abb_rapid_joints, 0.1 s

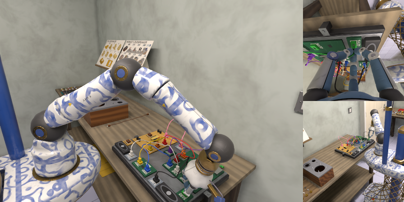R joints 41 50 -18 80 33 72 146, 421 -338 97, 9 39 -91, -81 57 16, 2, tips 0 -9 147, 9 5 147, -6 3 146. Torso joints 564. Base. Camera 17 -637 588, 57 75 -33, 80 -60 2
MoveAbsJ [41.0,49.8,-18.3,80.1,33.3,72.4,145.6], vmax, fine, tool0;
g_MoveTo 1.5;
Set_thumb [0.0,-9.1,147.1];
Set_index [8.9,5.0,147.5];
Set_middle [-6.2,3.4,145.9];
Set_torso [563.6];
Set_base [0.0,0.0,0.0];

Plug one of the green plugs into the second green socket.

MoveAbsJ [41.1,51.3,-17.8,77.3,31.4,74.4,142.7], vmax, fine, tool0;
g_MoveTo 0.0;
Set_thumb [0.0,-8.1,146.7];
Set_index [6.6,3.4,146.7];
Set_middle [-5.4,2.7,145.3];
